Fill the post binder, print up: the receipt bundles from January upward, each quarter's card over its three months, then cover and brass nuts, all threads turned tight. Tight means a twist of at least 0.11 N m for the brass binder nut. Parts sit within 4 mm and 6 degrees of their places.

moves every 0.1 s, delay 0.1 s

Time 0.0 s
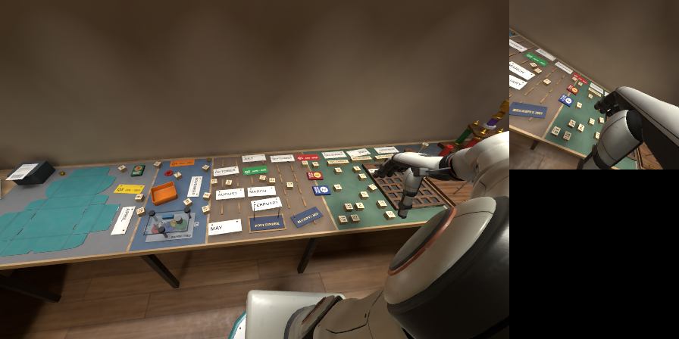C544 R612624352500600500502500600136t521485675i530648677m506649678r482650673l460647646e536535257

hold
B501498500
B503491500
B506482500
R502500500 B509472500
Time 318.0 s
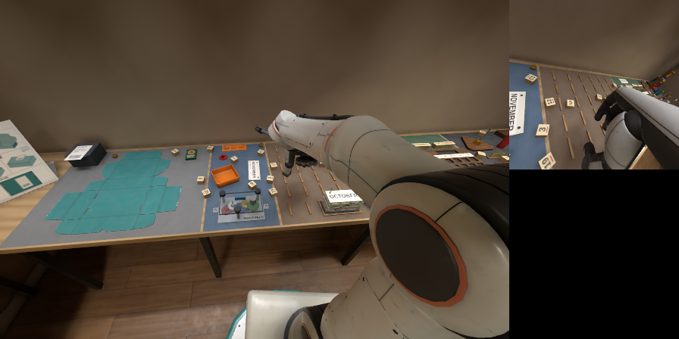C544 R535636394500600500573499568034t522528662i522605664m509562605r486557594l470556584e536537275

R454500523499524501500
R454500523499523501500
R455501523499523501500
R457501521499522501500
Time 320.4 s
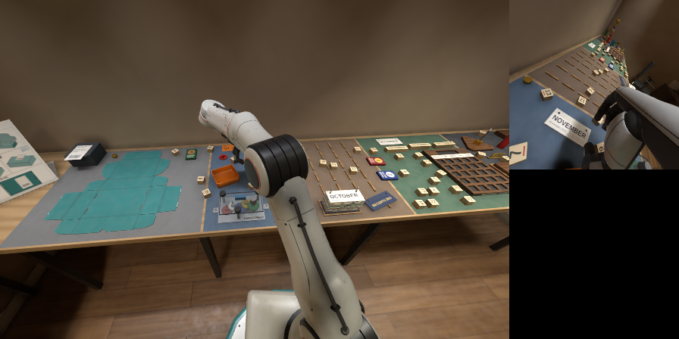C544 R495649414500600500600500504034t522528662i522605664m509562605r486557594l470556584e510564317

R505510514
R508516521
R509521526500500500500
R508524523
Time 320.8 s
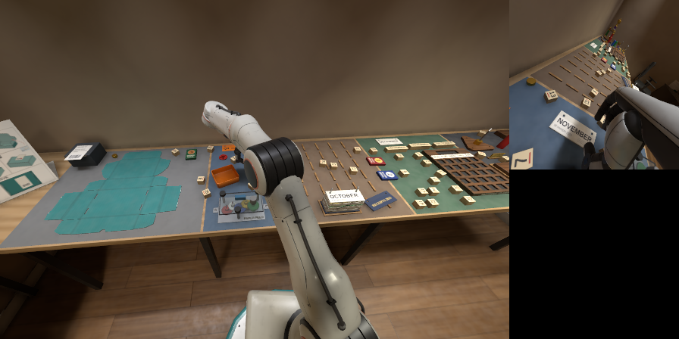C544 R497655421500600500600500503034t522528662i522605664m509562605r486557594l470556584e509573325

R506526516
R504522509
R502517503
R501508500
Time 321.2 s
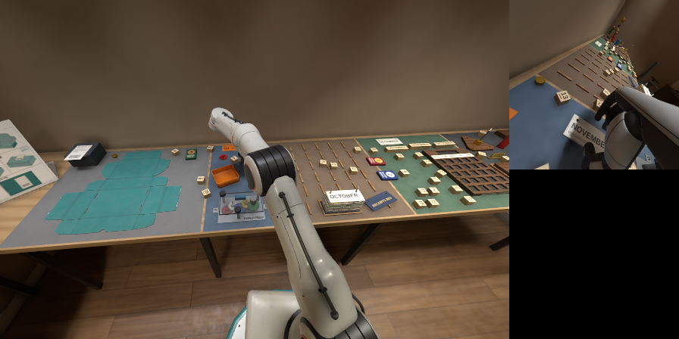C544 R499666427500600499600500503034t522528662i522605664m509562605r486557594l470556584e508580329

hold
hold
hold
hold
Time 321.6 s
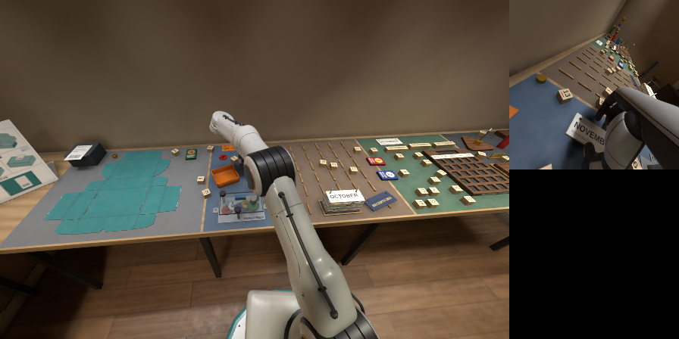C544 R499667428500600500600500503034t522528662i522605664m509562605r486557594l470556584e508579329

R500503499
R499506499
R499505499
R500502499t500501497i500498497
R501501499t500503499i500497499m500500499r500500499
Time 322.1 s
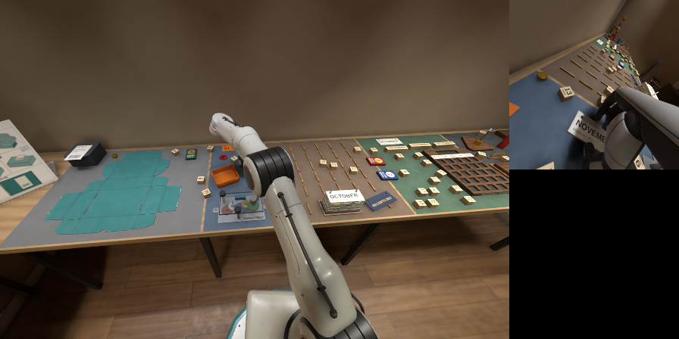C544 R499670428500600500600500503034t522528662i522605663m509562605r486557594l470556584e508580329

R501502499t501501497i501498497m500501500r500501500
R501502499t501504495i501496495m500500501r500501500
R501502499m500500501r500500501
Rt501503496i500501500
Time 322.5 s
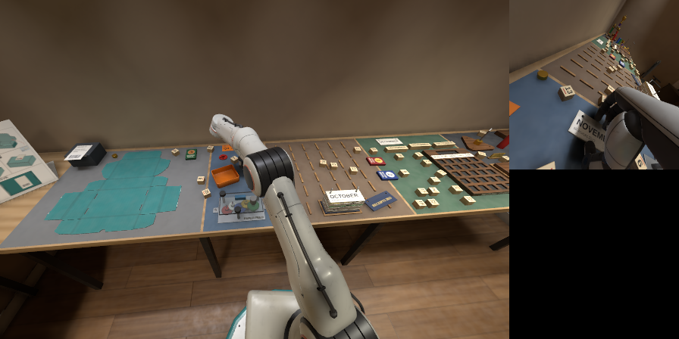C544 R499671428500600500600500503029t523532657i523601658m509562606r486558594l470556584e508581330

Rt499500503i500499501m500500499r500500499
Rt499502503i500496500m500500496r500500496l500500497
Rt499501503m500499495l500500496
Rt501503499i501496498m500500495r500500496
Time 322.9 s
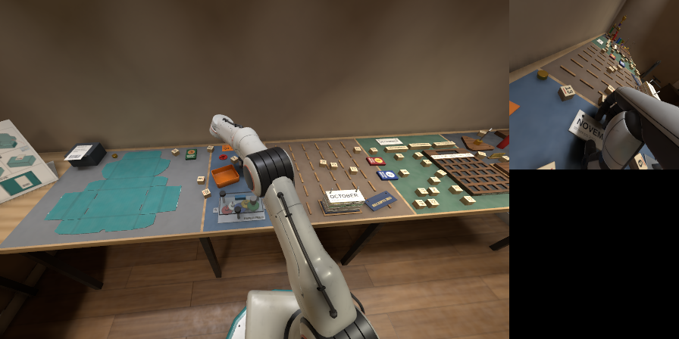C544 R499671428500600500600500503029t522532658i523601659m509562603r486557592l470556583e508581330

Rm500500496r500501496l501501497
R500500499m500501496l501501497
R500498499r500501497
hold
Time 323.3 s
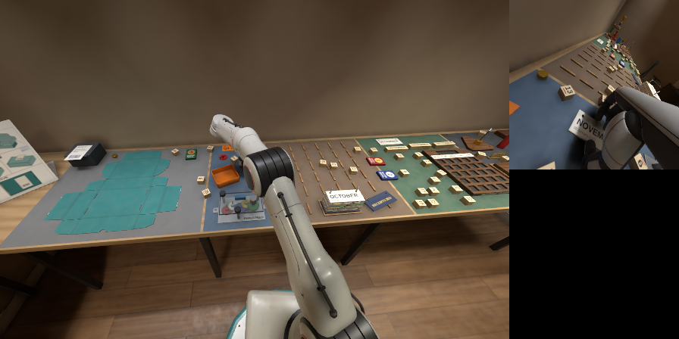C544 R499671428500600500600500503029t523532658i523601658m509562598r486558587l470557579e508581330

R501498499
R501498499t500505498i501496498m500500498r499501498l500500499
R501496499
R501495499t500506498i501494498m500500496r500501497l500501497
